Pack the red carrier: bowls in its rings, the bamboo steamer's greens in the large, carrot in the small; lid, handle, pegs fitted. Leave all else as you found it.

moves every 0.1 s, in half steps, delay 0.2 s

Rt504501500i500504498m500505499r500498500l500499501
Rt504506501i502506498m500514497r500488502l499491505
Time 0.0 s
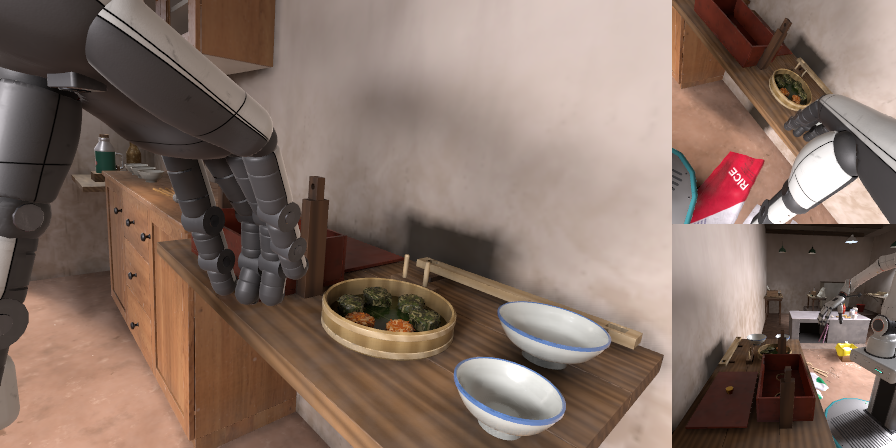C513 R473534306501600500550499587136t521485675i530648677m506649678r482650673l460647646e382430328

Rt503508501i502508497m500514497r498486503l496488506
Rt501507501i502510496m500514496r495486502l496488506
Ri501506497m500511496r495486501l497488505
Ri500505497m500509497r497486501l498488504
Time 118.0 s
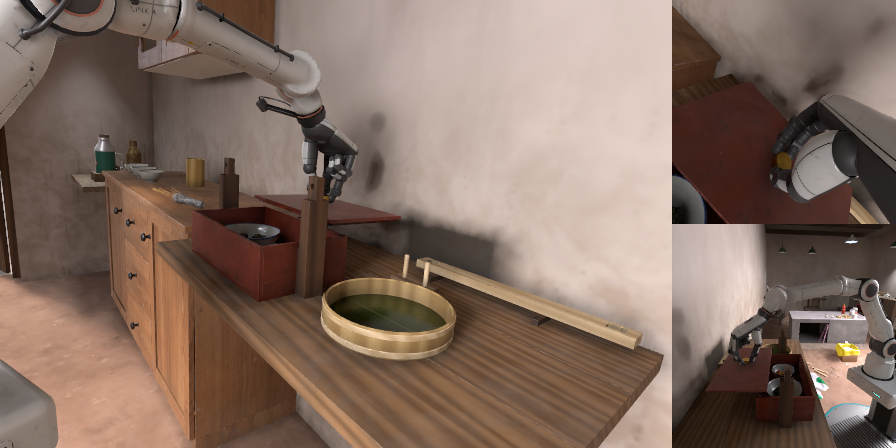C513 R497542489501600501559499581020t521549676i534588678m508592678r486560579l469559572e416470379

R477498481503496501500
R456498466506494500500
R442496452
R433498447503498501500
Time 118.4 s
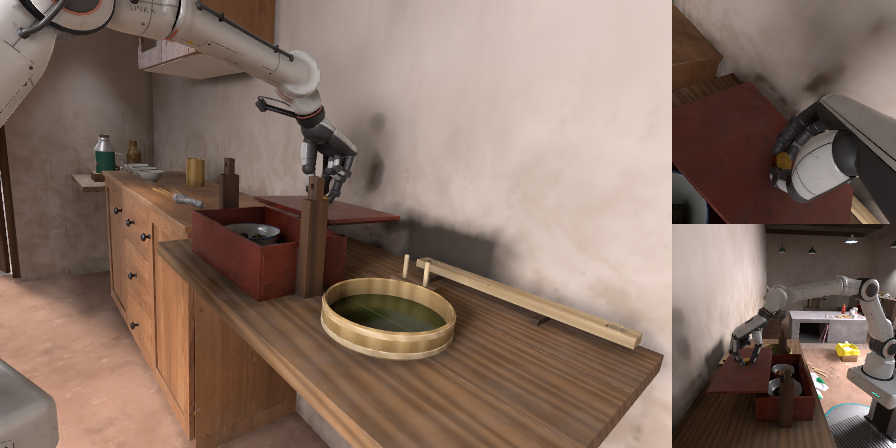C513 R495542488500600501558500582020t521549676i534588678m508592678r486560579l469559572e415469377

R433500445
R432500443
R433500445
R433500447
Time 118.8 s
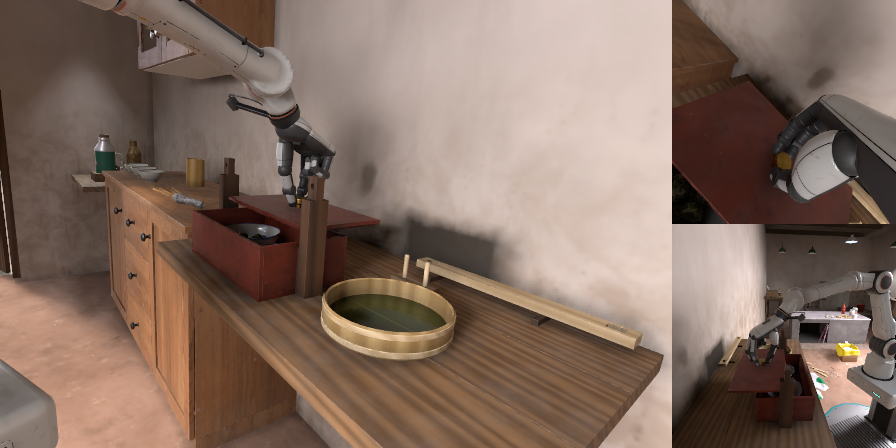C513 R479543476501600504556496583020t521549676i534588678m508592678r486560579l469559572e401459361

R443498454
R458498465
R477498481
hold
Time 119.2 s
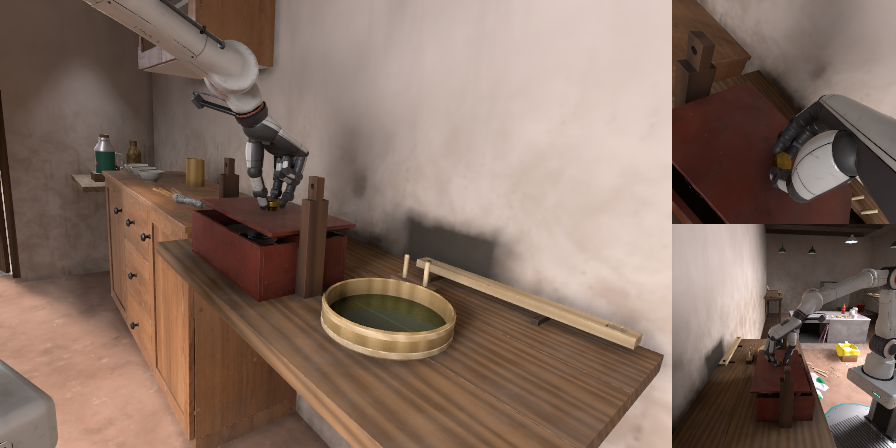C513 R467543466501600504556496583020t521549676i534588678m508592678r486560579l469559572e393456352

hold
hold
R499502498
R499506498
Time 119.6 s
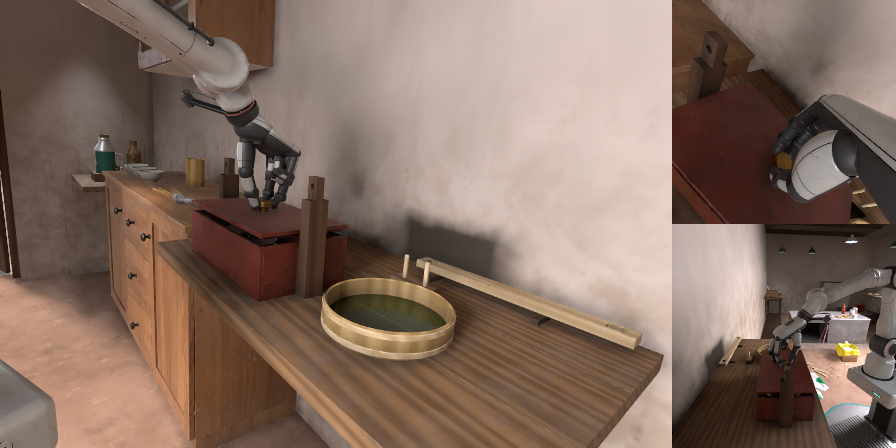C513 R464544464500600504556497583020t521549676i534588678m508592678r486560579l469559572e392456350

R499508498
R501506497
R499506498
R499506498
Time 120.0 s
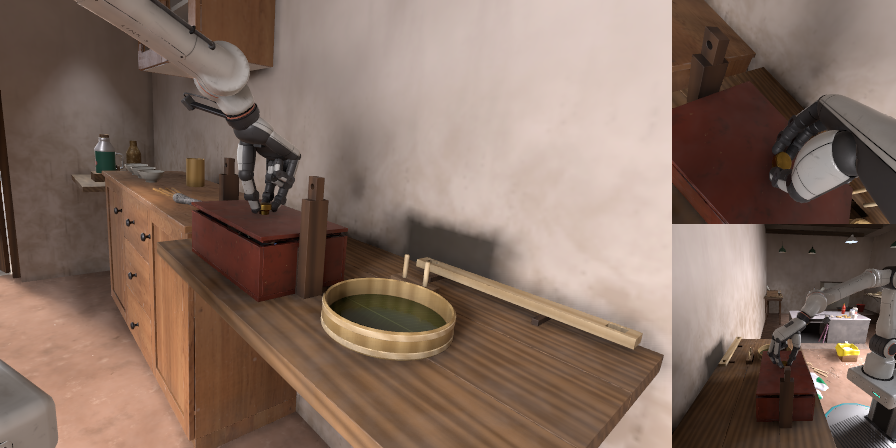C513 R464545464500600503556497583020t521549676i534588678m508592678r486560579l469559572e392456350

R499506498
R499504498
hold
hold
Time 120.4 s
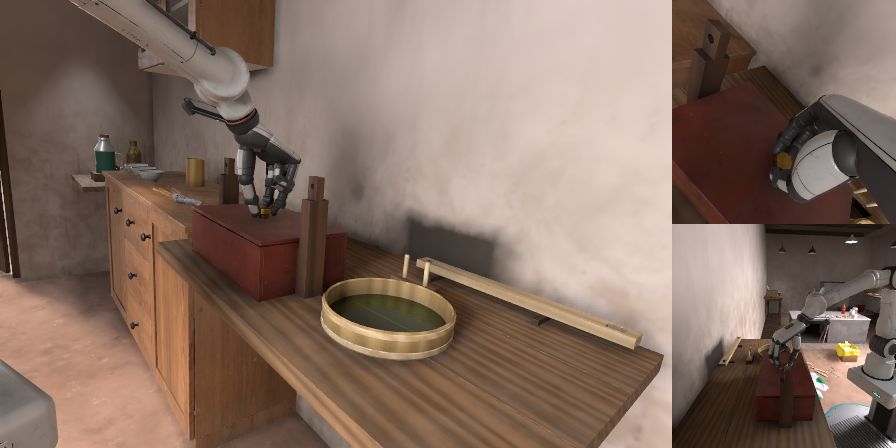C513 R464548464500600503556497583020t521548676i534588678m508592678r486560579l469559572e392456351

R499500498t501520494i498489497m500489496
Rt500507498i499496499m500496499
Rt500499500i500501500m500501500
Rt500499500i500502500m500501500
Rt500499500i500502500m500502500
Rt500498500i500502500m500502500
Rt500493500i500506500m500506500r500499502l500499502
R501500497t500485500i500511500m501511500r500496504
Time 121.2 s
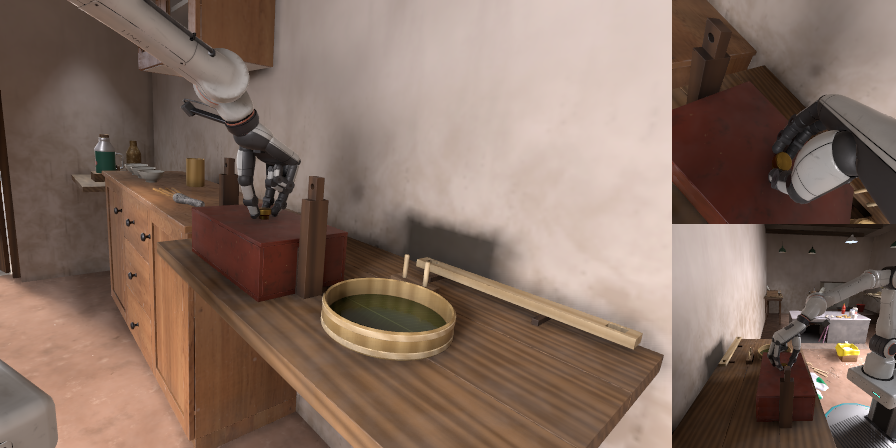C513 R464548464500600503556497583025t521546676i534591678m508594678r486560579l469559572e392456351

Rt500488500m501508500r500498508l501497507
Rm501503500r500499506l501499504
Rm500498500r500500504l502497505
Ri499500500r500500503l501498504
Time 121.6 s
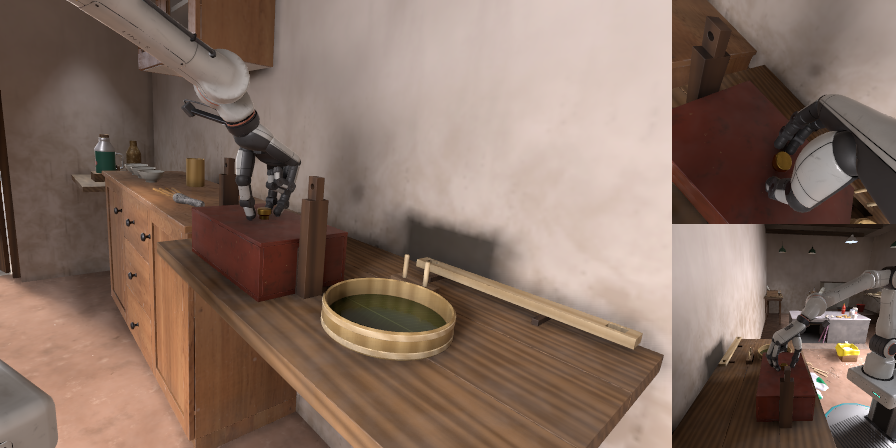C513 R465548464500600503556497583049t521532676i534601678m509604678r486557586l469557577e392456351

R499494498r500500503l501498504
R499470498r500500503
R507448497501502497500r500500503l500501502
R544448491503504497500t500499500r500500503
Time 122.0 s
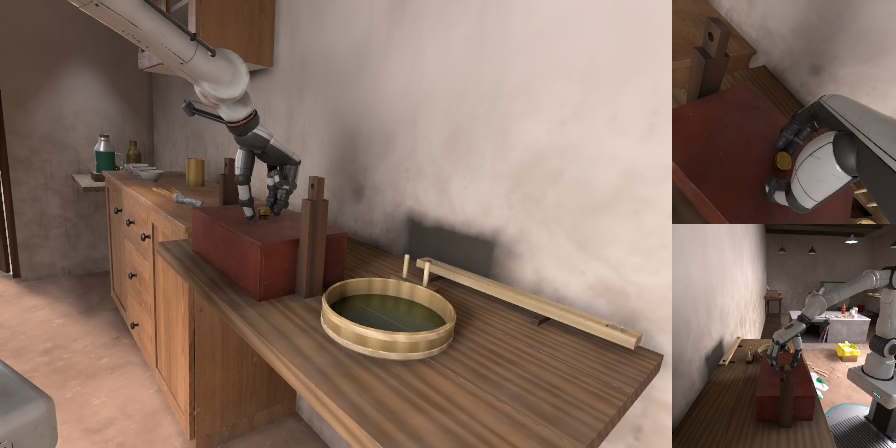C513 R464548464500600503556498583049t521531676i533602678m509602678r486557590l470554582e392456351

R582468484505506496500l500501502
R604480480505506496500
R607486476506508493500
R605490473506508493500
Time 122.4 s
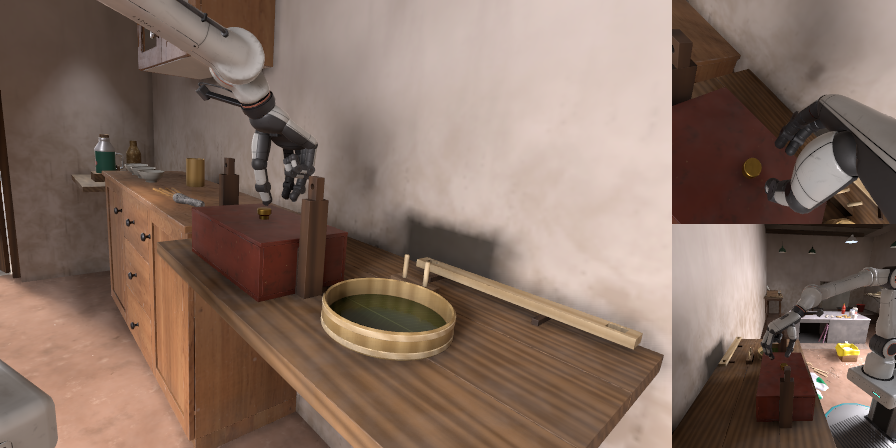C513 R477538462503600506559494581050t521531676i533602678m509602678r486557594l470555585e393456350

R605492473506508493500
R607492470507510491500
R606494468507510491500
R605496466507510491500
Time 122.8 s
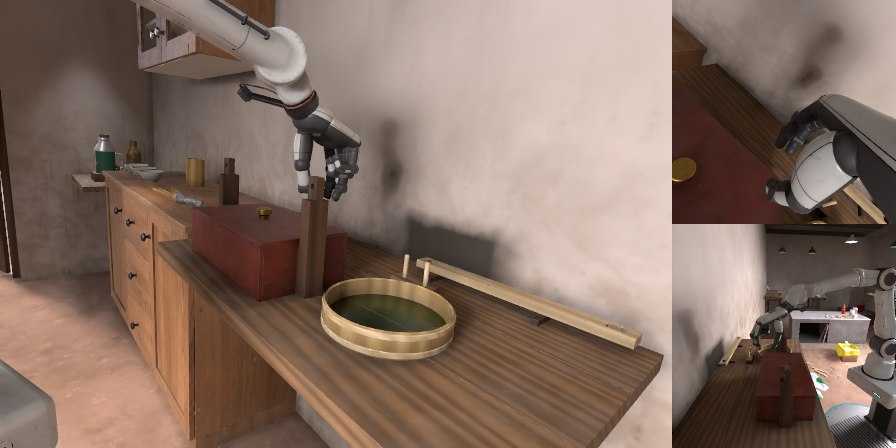C513 R500536457506599510563488577050t521531676i533602678m509602678r486557594l470555585e401458355

R604502465505510491500
R602506463505510491500
R600510464507508491500
R599518462508508493500
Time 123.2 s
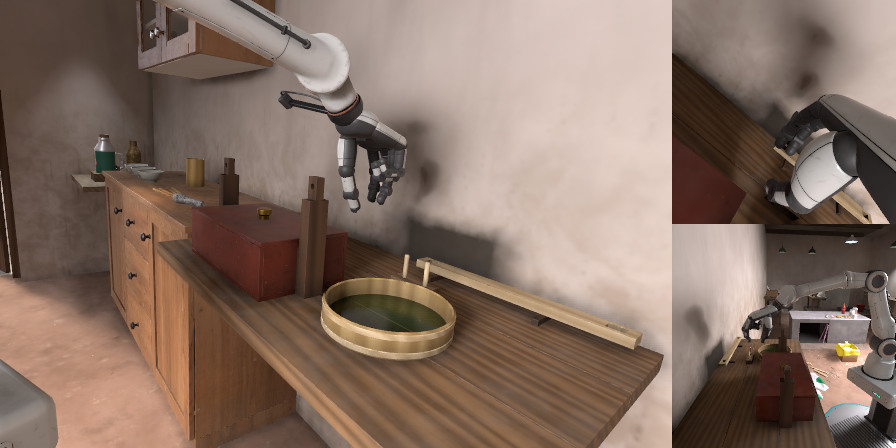C513 R524536450512598513567482572050t521531676i533602678m509602678r486557594l470555585e411461358

R600526460506508493500
R595534462505508491500
R595540462505508491500
R589546464506508493500
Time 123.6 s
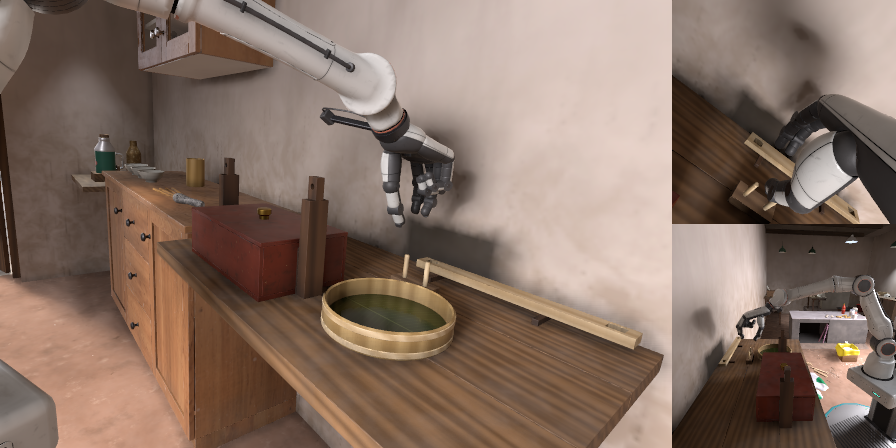C513 R546541442517597517570476568050t521531676i533602678m509602678r486557594l470555585e423466360

R586554463506508493500
R582560467505508491500
R580562468503506492500
R577566471504506494500
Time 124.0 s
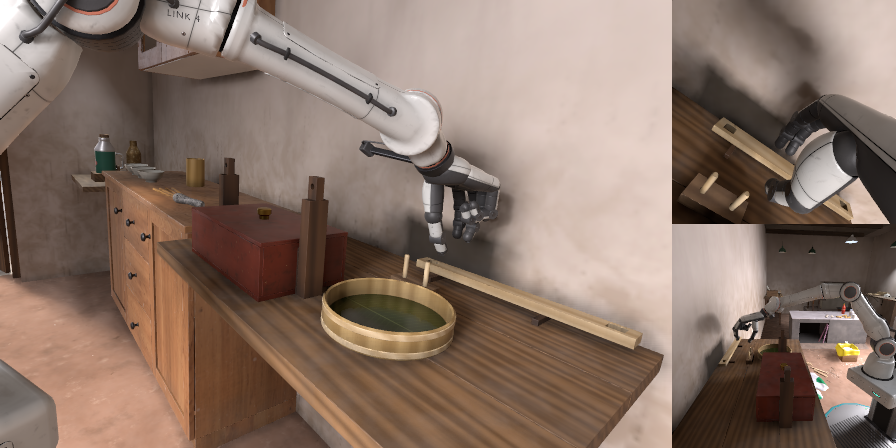C513 R566552434522596519572471563050t521531676i533602678m509602678r486557594l470555585e436474361

R575570472504506494500
R558560479
R543544485503502497500
R521522494503502497500
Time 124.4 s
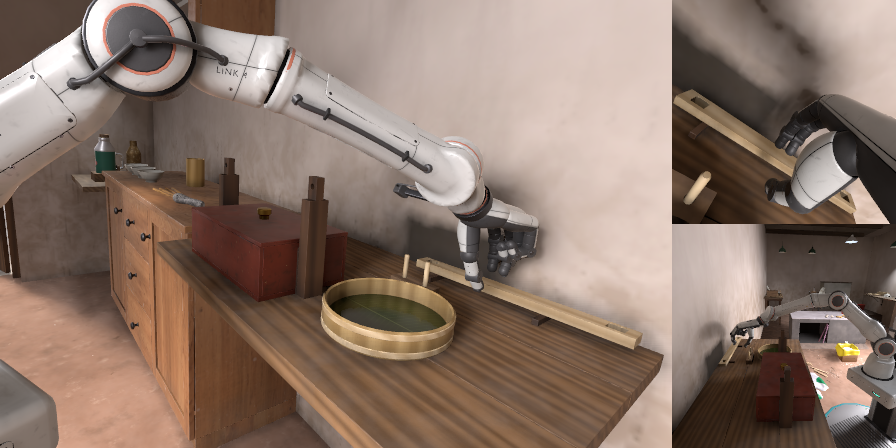C513 R583567428525595520574468560050t521531676i533602678m509602678r486557594l470555585e450487361

hold
hold
hold
R498498501
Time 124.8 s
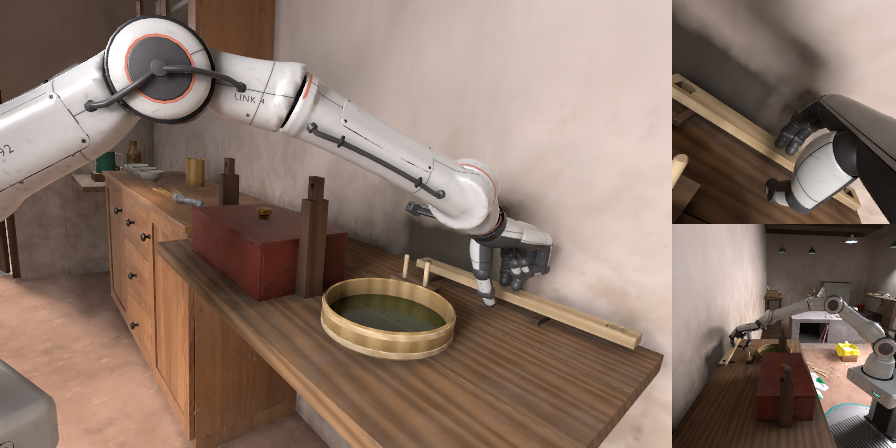C513 R588571427526594521574466559050t521531676i533602678m509602678r486557594l470555585e455493361

hold
Rt499513501i497513501m497510500
Rt498513501m497512502
Rt499514501i497514501m498512502
Rt502516499i499514500m499512501
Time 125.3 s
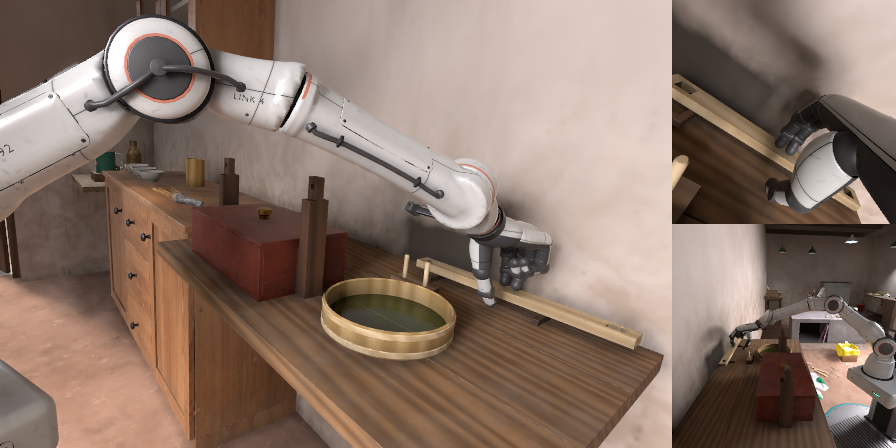C513 R588571427526594521574466559050t521533677i533605678m508605678r486557594l470555585e455493361

Rt503518498i499514500m500510500
Ri500512499m500510499
Ri500507499m500509499
Rm500509498
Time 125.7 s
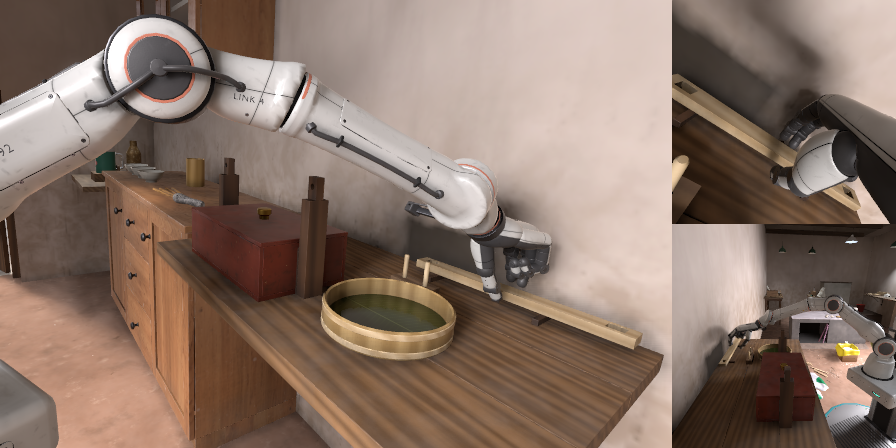C513 R588571427526594521574466559047t521555676i530626679m506621680r486557594l470555585e455493361

Rm500508499
hold
Rm500502500
hold
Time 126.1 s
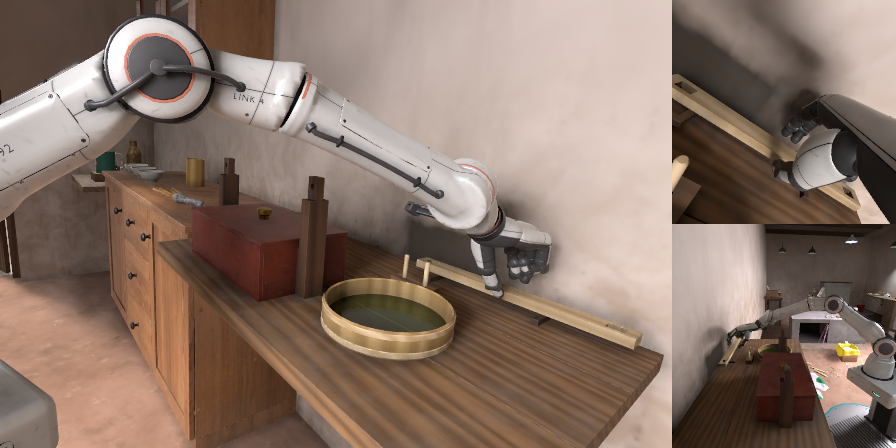C513 R588571427526594521574466559050t522561675i530632678m506633678r486557594l470555585e455493361

hold
hold
hold
R496498500
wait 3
R500504504
R501514508
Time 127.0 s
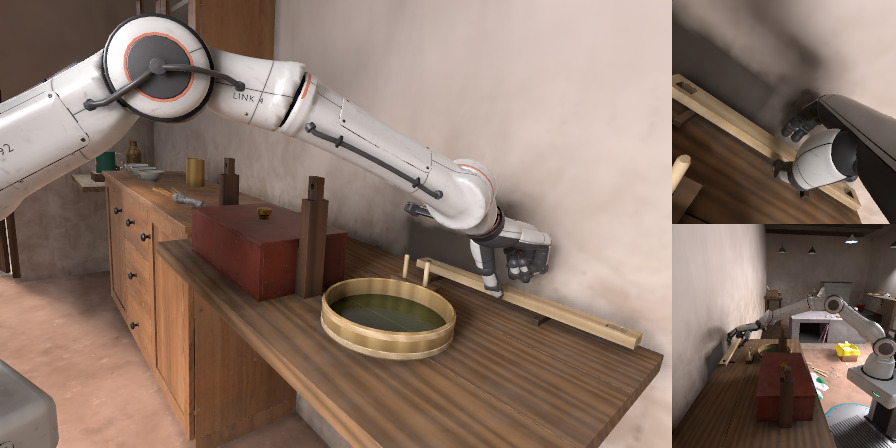C513 R588572427526594521574466559051t522561675i530633678m506635678r486557594l470555585e454493361

R501520508499500498500
R501518502
R500512500
R497506499
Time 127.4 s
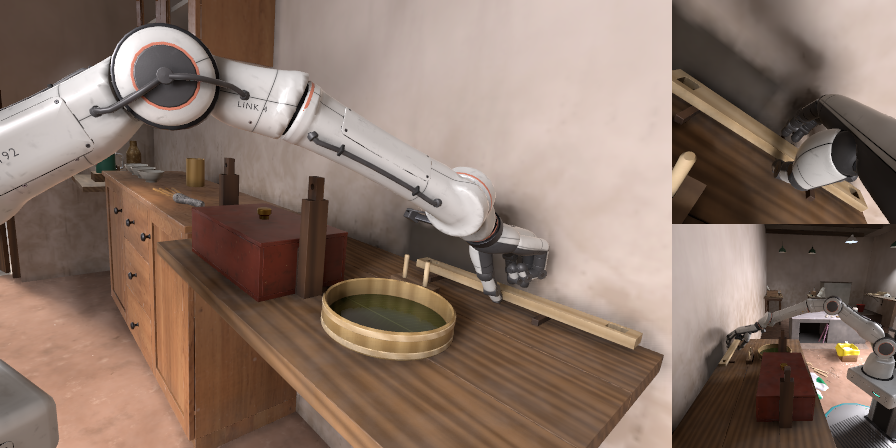C513 R588576428527594521573466559051t522561675i530633678m506635678r486557594l470555585e456495362

R492502497501500502500
R488500492497500503500
R485496489494498507500t500500499i500498500
R483492490493500509500i500495500m500498500
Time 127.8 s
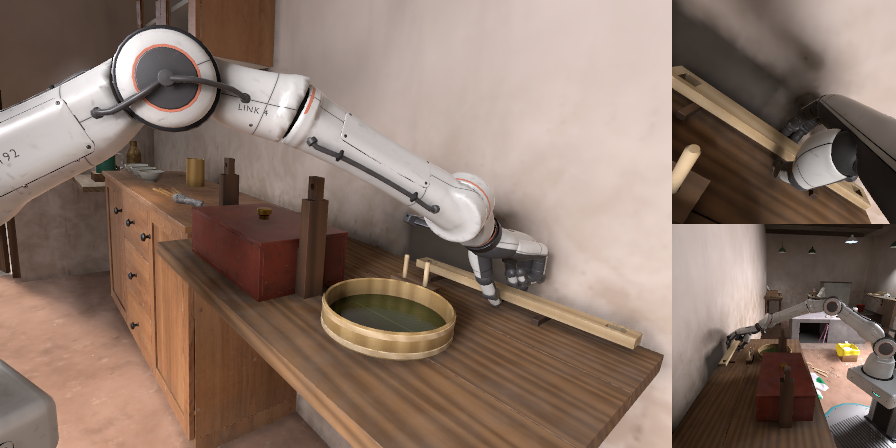C513 R588577428527594521574466558052t522561675i530635678m506636678r486557594l470555585e456495362

R488494492i500493501m500497500
R494498496497500503500t500501500i501493501
Rm499500500
Ri500497501m500501500
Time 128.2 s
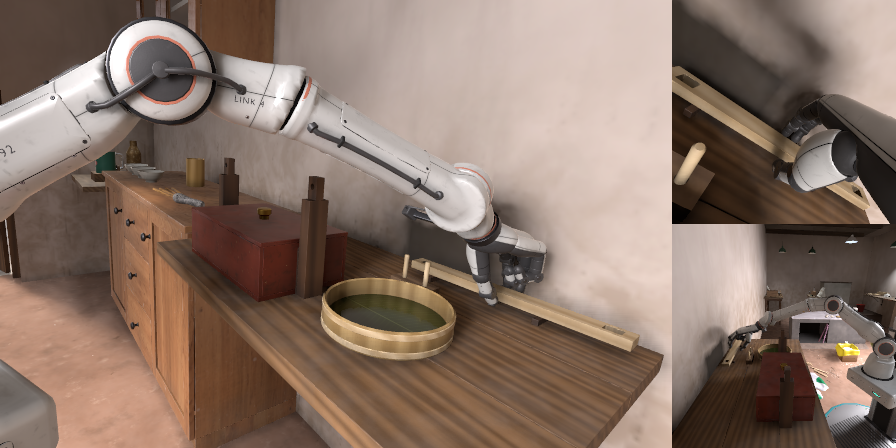C513 R585576426523596518575471560050t522561674i530632678m506634678r486557594l470555585e455493362

Ri499499501
Ri499501501
Rt500501499i499502500
R499494503497498503500i499503499
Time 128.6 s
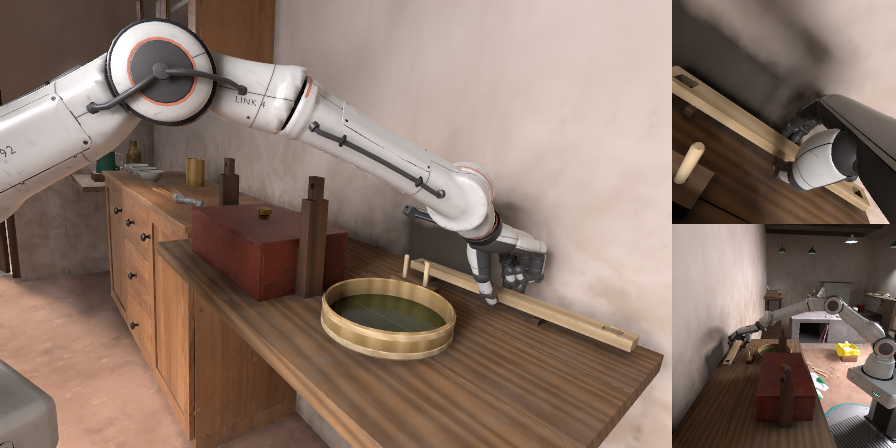C513 R585576426522596517575472560049t522562675i530632679m506634678r486557594l470555585e455494361

R503494501493496509500i500503499
R502498499494498507500i500501499
R499504496i501498500
R497508499
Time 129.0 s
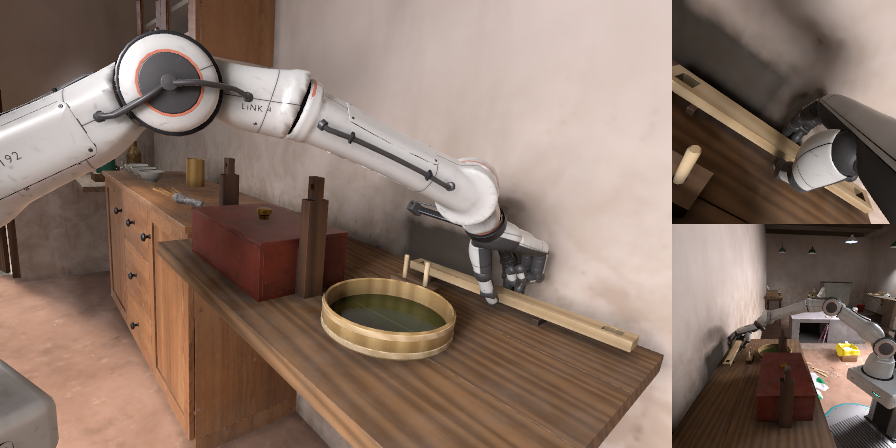C513 R586576426517597514575477562050t523563674i529635678m506634678r486557594l470555585e456496362

R497508499500500500500
R497506499
Rt501501499
Rt501500499
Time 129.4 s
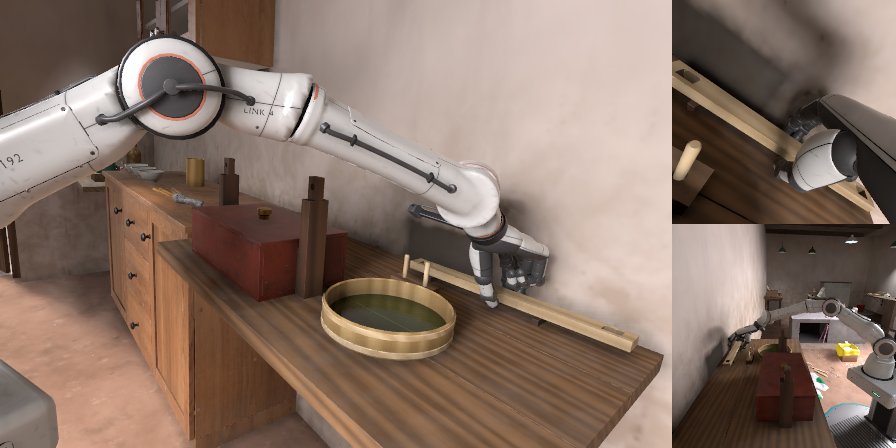C513 R586578426517597514575478562047t523565673i530633678m506634678r486557594l470555585e457497362

Rt502499500
Rt502499500i500493501m500492500
Rt504511496i500492501
Rt504513495i500492501m500492500
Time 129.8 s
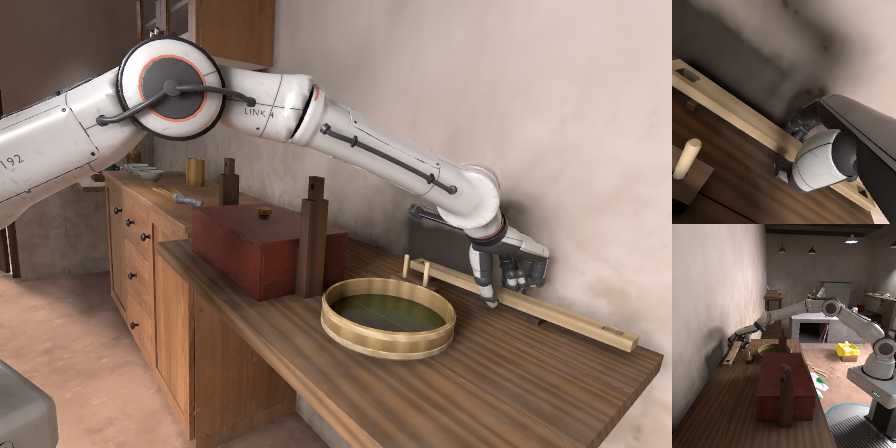C513 R586578425517598514575478562046t524566672i530632678m506634678r486557594l470555585e457497362

Rt502511496i501492501m500492500
Rt501509496m500492499
Rt500509496i500492500
Rt499510495
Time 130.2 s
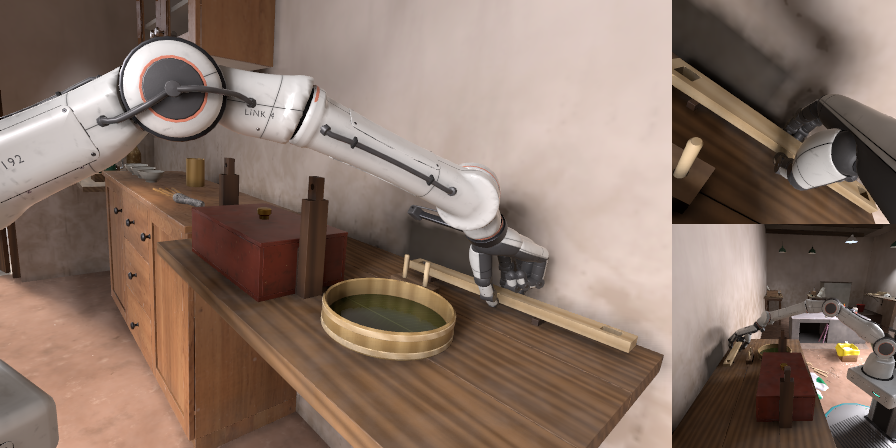C513 R586578426517598514575478562035t526571671i531627679m506627678r486557594l470555585e457497362

Rt498510495
hold
Rt498511495
hold
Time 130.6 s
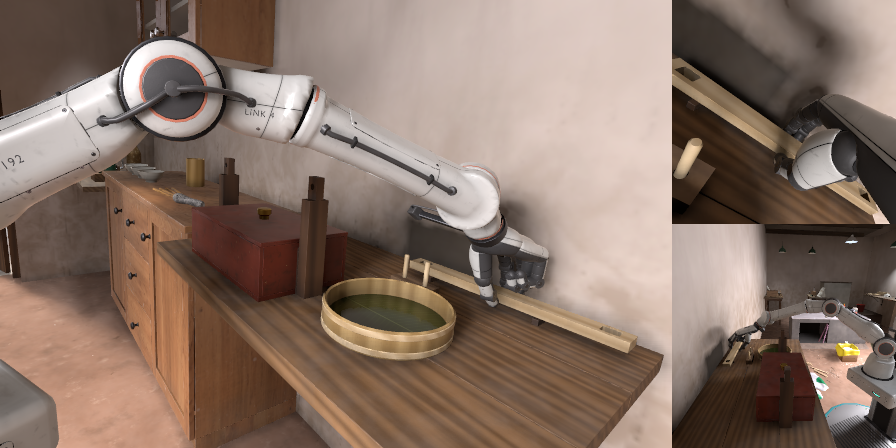C513 R586578426517598514575478562035t525570671i530627679m506626678r486557594l470555585e457497362

hold
R481470501
R460444503
R439426509
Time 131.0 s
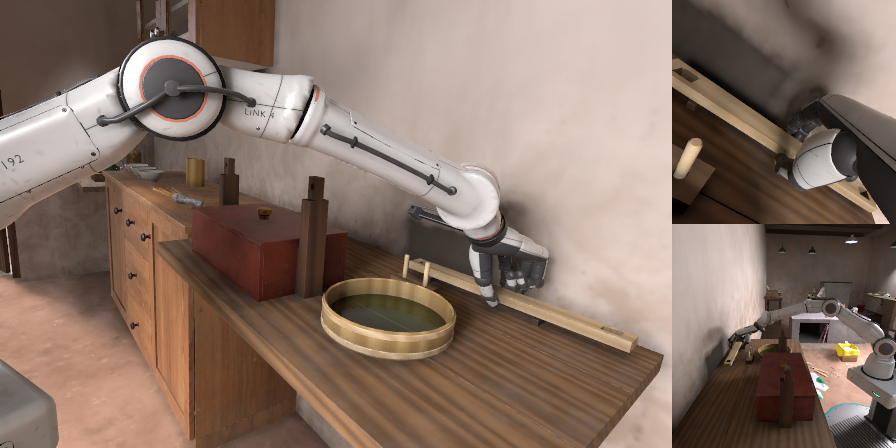C513 R585578426517598514575478562035t524570671i530626679m505627678r486557594l470555585e457497362

R421428517
R410430523
R408432524
R408436524
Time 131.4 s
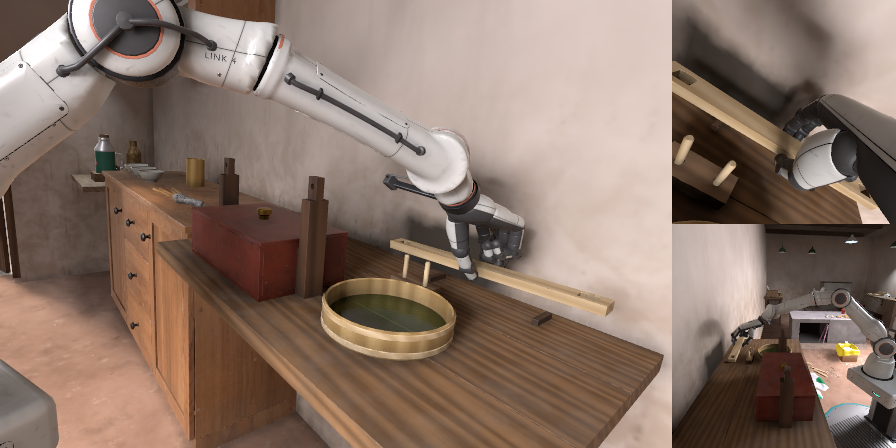C513 R569562429518597514575477562035t524570671i530626679m505627678r486557594l470555585e442479361

R407436526
R405438527
R407440526
R407442526
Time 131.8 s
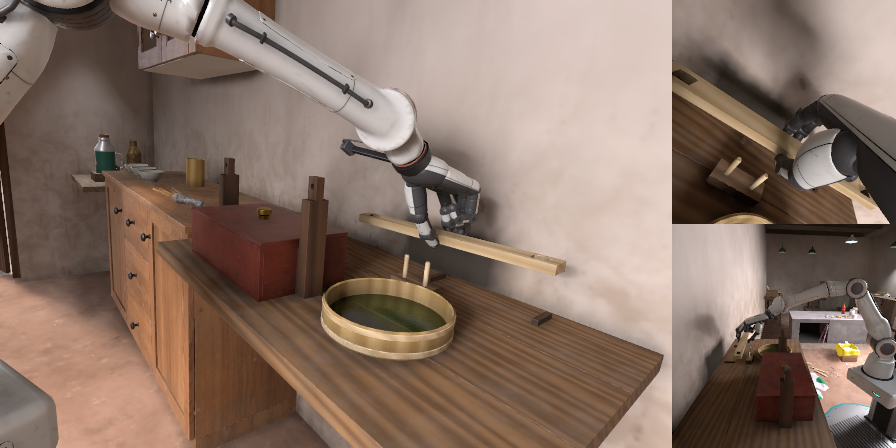C513 R552551434518597514575477561035t524570671i530626679m505627678r486557594l470555585e430470359

R406442529
R404444530
R402446531
R402448529
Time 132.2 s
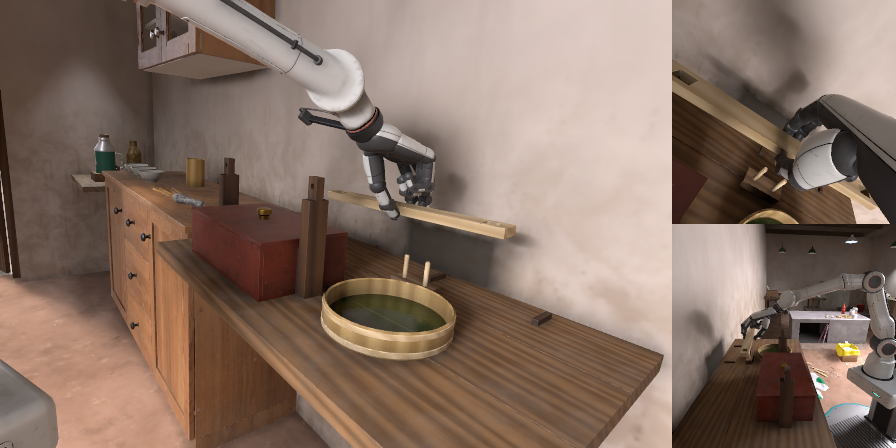C513 R532539440518597514575477561035t524570671i530626679m505627678r486557594l470555585e413461356

R402448529
R400452529
R400456529
R400460529
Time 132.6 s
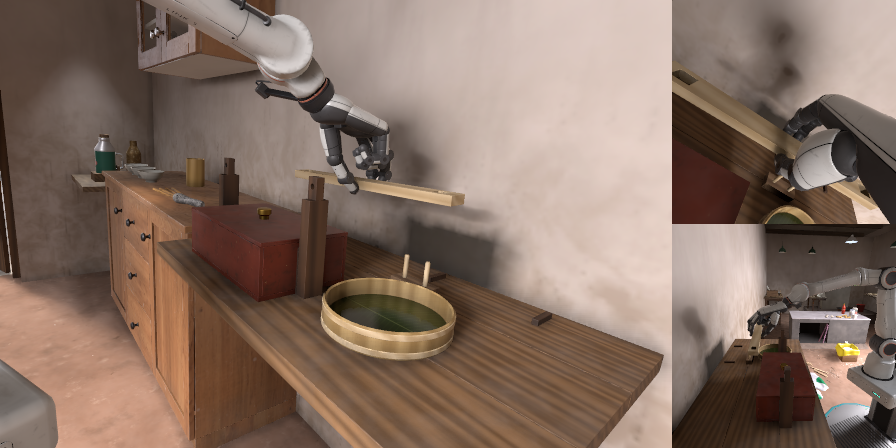C513 R511529446518597514576477561035t524570671i530626679m505627678r486557594l470555585e399457350

R400464529
R393470530
R393476528
R393484528
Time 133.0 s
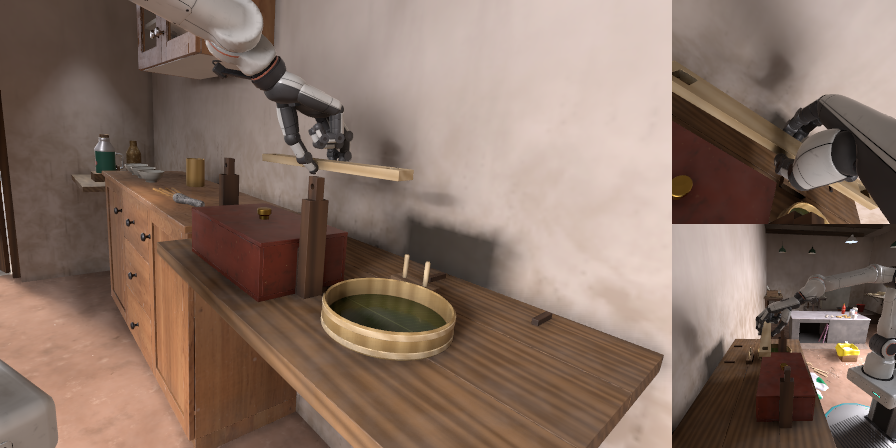C513 R489521452518597514576478561035t524570671i530626679m505627678r486557594l470555585e388455343

R396492526
R413502520499500503500
R432506512
R464506506
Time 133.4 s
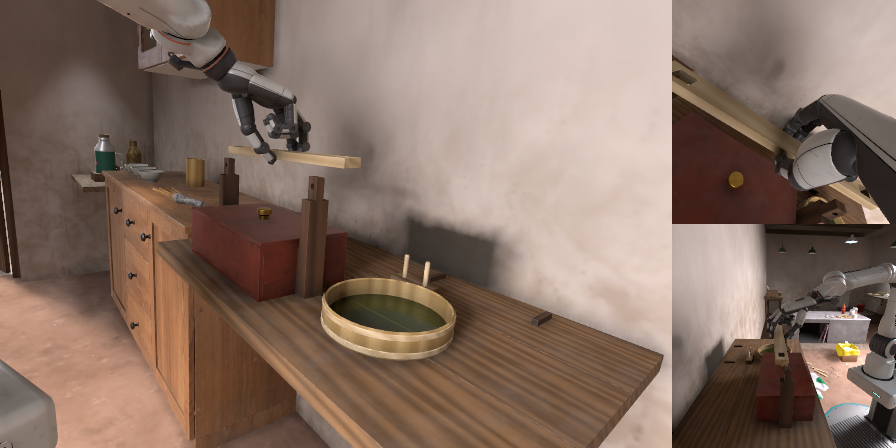C513 R467519458518597513576477561035t524570671i530626679m506627678r486557594l470555585e382455336

R488500503
hold
hold
hold
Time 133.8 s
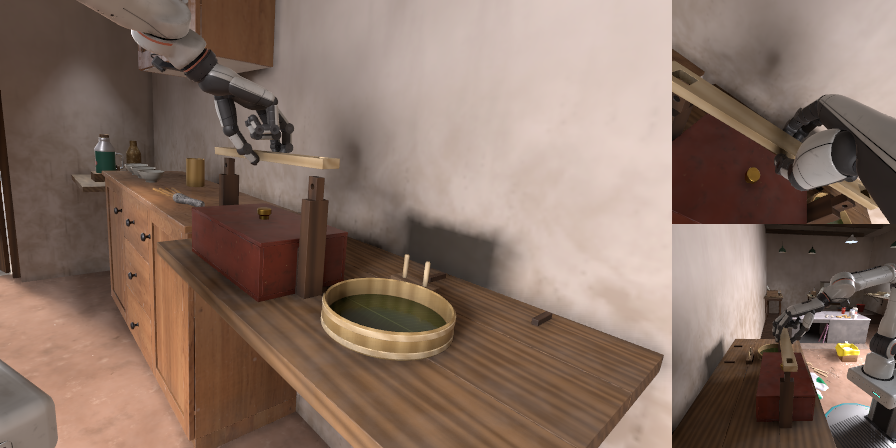C513 R460520459517598513576478561035t524570671i530626679m506627678r486557594l470555585e382455334

hold
R501498497
hold
R502498499
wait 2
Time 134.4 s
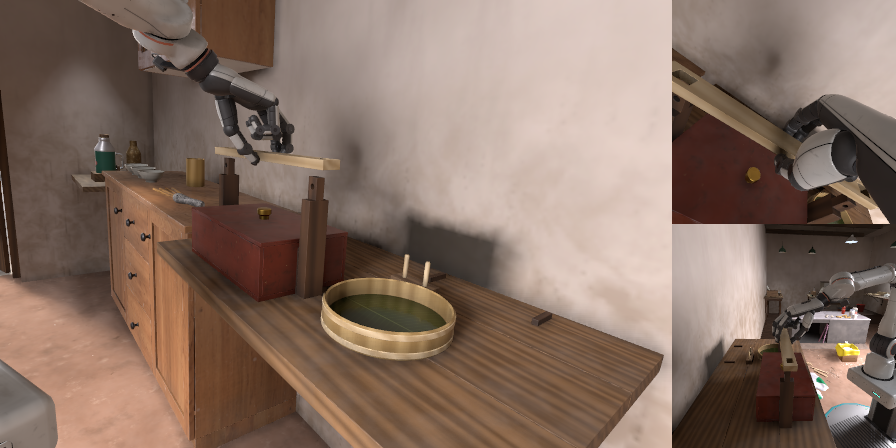C513 R460520459517598513576479561035t524570671i530626679m506627678r486557594l470555585e382455334

hold
R499504498503504501500
R497510499503506503500
R497508499
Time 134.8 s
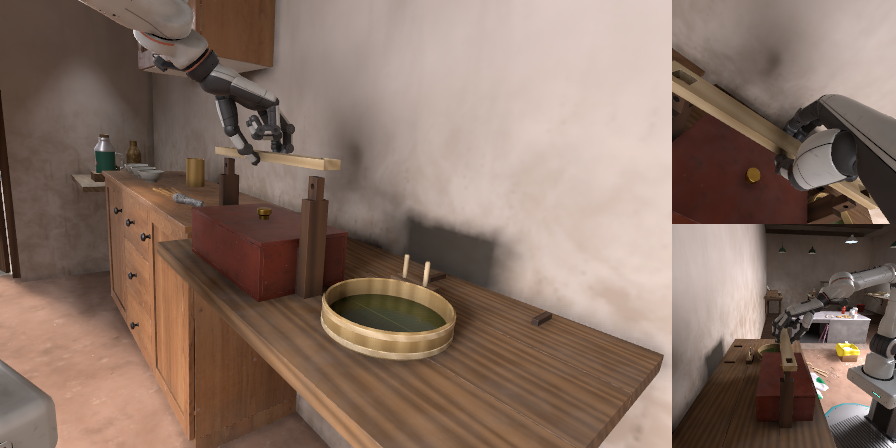C513 R460521459517598513576479561035t524570671i530626679m506627678r486557594l470555585e382455334

R499502498500502500500
R499498498
hold
hold
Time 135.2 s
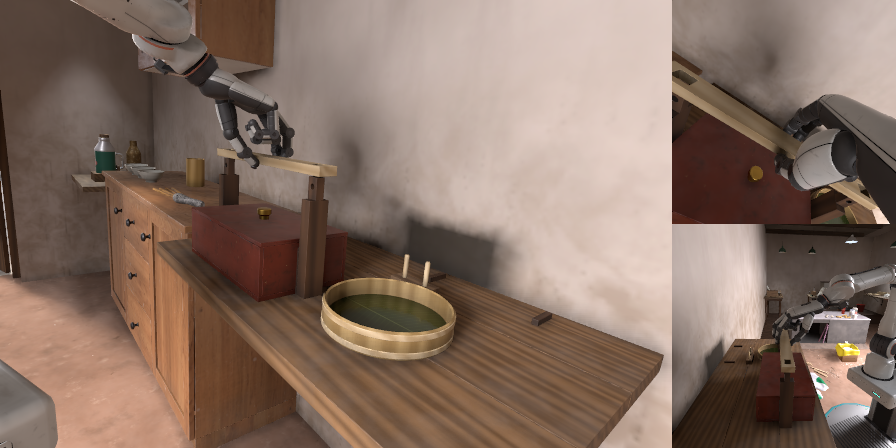C513 R460522459516598513578479559035t524570671i530626679m505627678r486557594l470555585e382455334

R500500500
R500504500
R500506500
R499508498
R499512498
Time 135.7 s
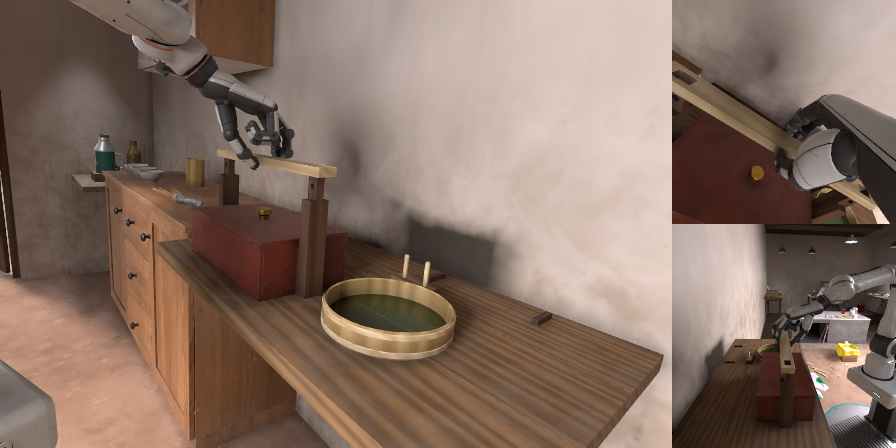C513 R460523460516598513578479559035t524570671i530626679m506627678r486557594l470555585e382455335

R499516498
R500520500
R499524498
R499524498500498500500
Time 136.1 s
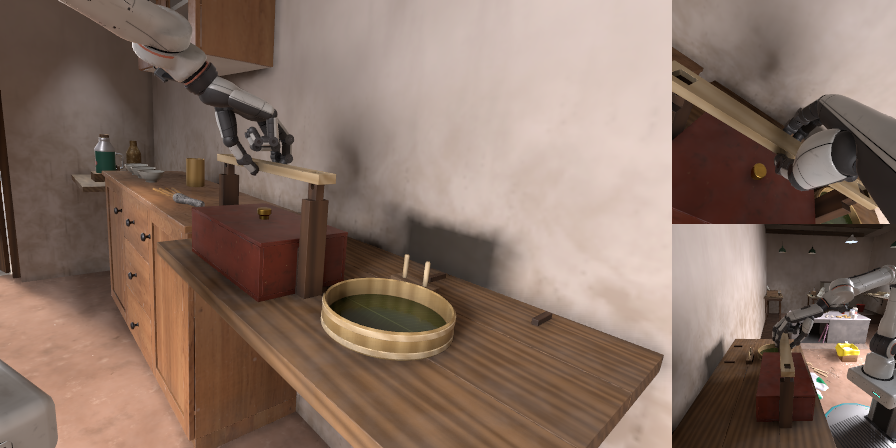C513 R460526460516598513578479559035t524570671i530626679m505627678r486557594l470555585e382455335

R499524498
R499522498
R500518500
R499508498
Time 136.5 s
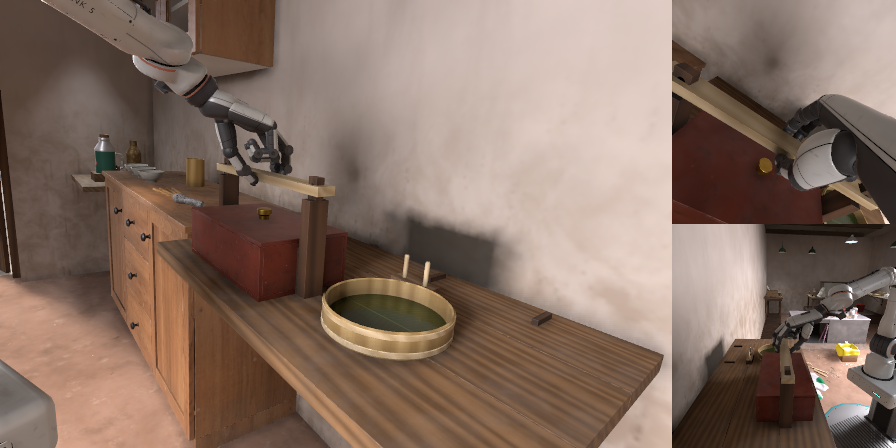C513 R460532459516598513578479559035t524570671i530626679m505627678r486557594l470555585e383455336

R499504498
hold
hold
Rt501505498i500497500m500496500
R500500500t500499500i500499500m500499500
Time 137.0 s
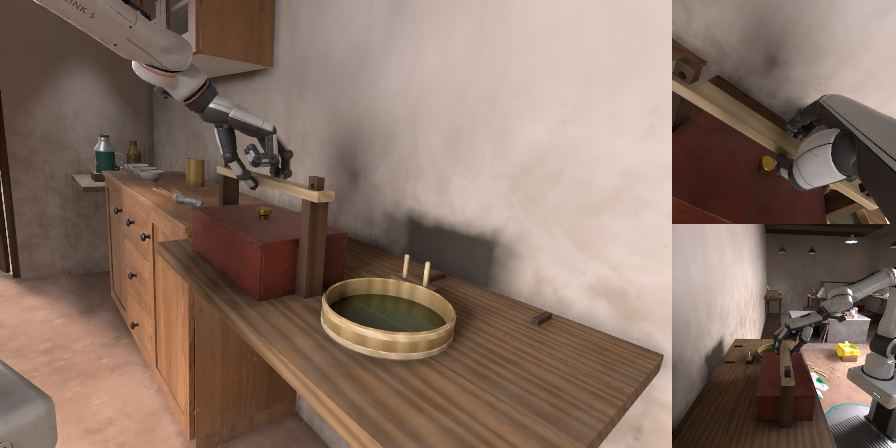C513 R460534459516598513578479559036t524570671i530627679m505627678r486557594l470555585e383455336

R500498500i500501500m500501500
Rt500498500i500502500m500502500
Rt500498500i500502500m500502500
R501496497t500498500i500503500m500503500
R501488497t499480503i501509500m501508500
R499476498t499466505i502514500m502513500
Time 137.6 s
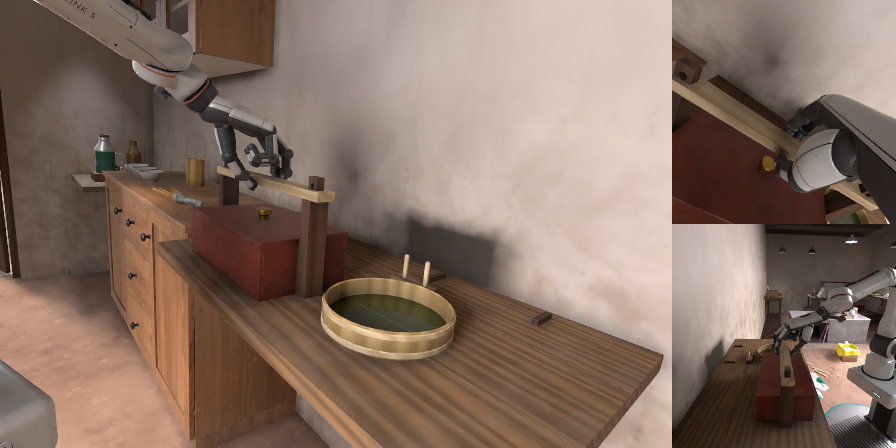C513 R460534460516598513578479559041t523567671i530629679m505630678r486557594l470555585e383455336

R500466500t499460505i502510500m503516500
R502462499t499455502i502506499
R502468499t499463501i501506498
R499480498t500473500m501502500
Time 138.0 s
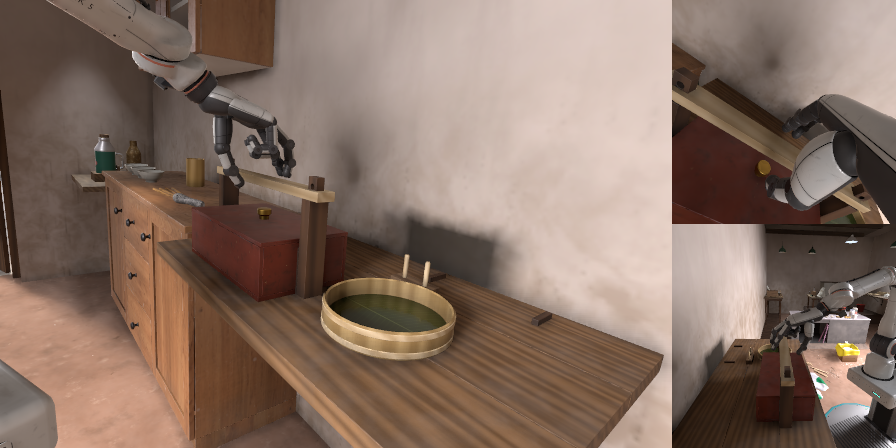C513 R460527460516598513578479559103t522521677i533643679m508647678r486557594l470555585e382455335

R499490498t500479498
Rt500485498
hold
hold
